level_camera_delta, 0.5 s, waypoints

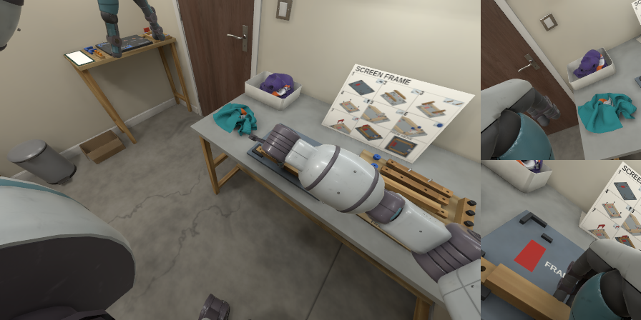R 184 550 429, 6 100 3, 66 -6 75, 24, tips 22 36 153, 30 81 154, 6 81 154. L -270 155 527, 0 100 0, -46 0 -89, 119, tips 21 13 152, 30 -130 154, 6 -130 154. Base. Camera 600, 0 78 62, 100 0 0

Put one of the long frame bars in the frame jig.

R501506502496500504486t501516495i500491497m500493497 L500500500500500500500 B500500500
